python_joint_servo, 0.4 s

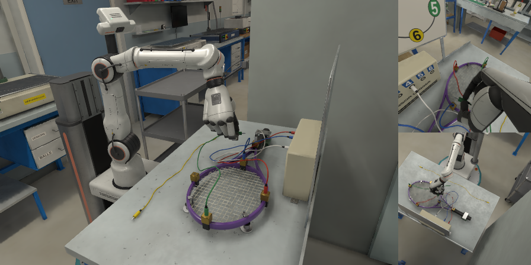R joints -14 -6 97 -47 88 73, 573 67 179, 22 35 -91, 27 -92 -28, 0, tips 25 53 154, 26 78 156, 9 64 89, -15 61 79, -31 59 72. Torso joints 288. Base. Camera 869 -755 619, -43 79 -44, 89 46 -5
arm.servo_j([-0.236, -0.113, 1.697, -0.818, 1.528, 1.273])
arm.gripper.move(0.000)
arm.move_thumb(0.025, 0.053, 0.154)
arm.move_index(0.026, 0.078, 0.156)
arm.move_middle(0.009, 0.064, 0.089)
arm.move_ring(-0.015, 0.061, 0.079)
arm.move_little(-0.031, 0.059, 0.072)
torso.move(0.288)
base.move(0.000, 0.000, 0.000)

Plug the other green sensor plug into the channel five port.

arm.servo_j([-0.260, 0.083, 1.539, -0.889, 1.614, 1.507])
arm.move_thumb(0.026, 0.064, 0.149)
arm.move_index(0.028, 0.067, 0.150)
arm.move_ring(-0.014, 0.060, 0.080)
arm.move_little(-0.030, 0.058, 0.073)
